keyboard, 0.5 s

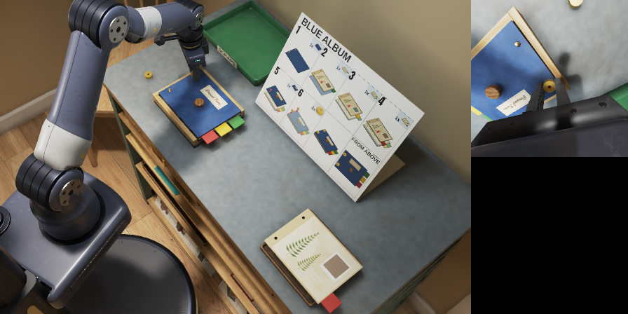R -129 1131 1010, 1 100 0, -33 0 95, 23. Base. Camera 1196, -1 84 53, 100 1 0

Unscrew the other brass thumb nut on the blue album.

> q8 z15
